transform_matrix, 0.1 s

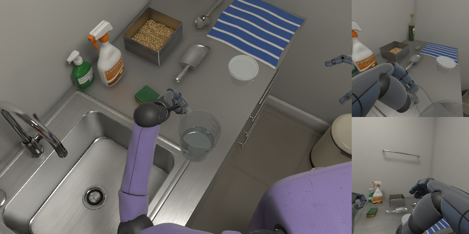R 423 -86 1240, 23 71 -66, 91 8 41, 83, tips 17 -11 104, 26 92 107, 7 92 107. L 533 299 1077, -7 -62 -78, -99 -6 14, 2, tips 17 -27 105, 26 -45 106, 7 -45 106. Camera 1 451 1998, 48 -12 -87, -23 -97 0
right matrix: -0.347 0.909 0.230 0.423 0.695 0.085 0.714 -0.086 0.630 0.408 -0.661 1.240; gripper: 0.083; thumb: 0.017 -0.011 0.104; index: 0.026 0.092 0.107; middle: 0.007 0.092 0.107
left matrix: 0.133 -0.989 -0.069 0.533 -0.785 -0.062 -0.616 0.299 0.605 0.136 -0.785 1.077; gripper: 0.002; thumb: 0.017 -0.027 0.105; index: 0.026 -0.045 0.106; middle: 0.007 -0.045 0.106

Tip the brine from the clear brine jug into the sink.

right matrix: -0.347 0.909 0.231 0.422 0.695 0.084 0.714 -0.087 0.630 0.409 -0.661 1.240
left matrix: 0.265 -0.964 0.008 0.517 -0.755 -0.213 -0.620 0.347 0.600 0.158 -0.784 1.083; gripper: 0.000; thumb: 0.022 -0.066 0.083; index: 0.026 -0.020 0.088; middle: 0.007 -0.031 0.098
